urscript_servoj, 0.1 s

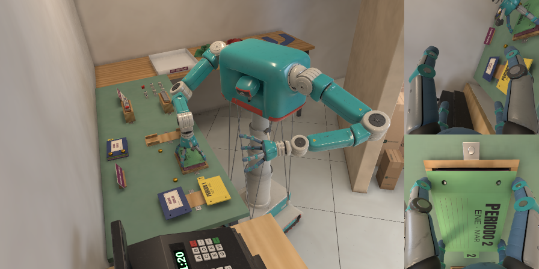R joints 61 16 -58 75 59 -94 129, 472 -42 33, 0 0 -100, 41 -91 0, 126, tips 0 -79 119, 80 0 119, 0 79 119, -80 0 118. L joints -6 75 -15 128 4 2 130, 429 290 214, 76 -64 -11, -63 -69 -36, 126, tips 0 73 123, 73 0 123, 0 -73 123, -73 0 123. Torso joints 509. Base. Camera 1088 932 964, -48 -66 -57, -77 63 -8
servoj([1.0656, 0.2725, -1.0177, 1.3100, 1.0318, -1.6337, 2.2545]) # right
rq_move(0) # right
set_thumb([0.000, -0.079, 0.119]) # right
set_index([0.080, 0.000, 0.119]) # right
set_middle([0.000, 0.079, 0.119]) # right
set_ring([-0.080, 0.000, 0.118]) # right
servoj([-0.1121, 1.3109, -0.2585, 2.2281, 0.0646, 0.0369, 2.2679]) # left
rq_move(0) # left
set_thumb([0.000, 0.073, 0.123]) # left
set_index([0.073, 0.000, 0.123]) # left
set_middle([0.000, -0.073, 0.123]) # left
set_ring([-0.073, 0.000, 0.123]) # left
set_torso([0.509])
set_base([0.000, 0.000, 0.0000])

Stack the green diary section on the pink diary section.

servoj([1.0611, 0.2691, -1.0217, 1.3001, 1.0269, -1.6250, 2.2493]) # right
set_thumb([0.000, -0.063, 0.125]) # right
set_index([0.054, -0.001, 0.127]) # right
set_middle([0.000, 0.054, 0.127]) # right
set_ring([-0.055, -0.001, 0.126]) # right
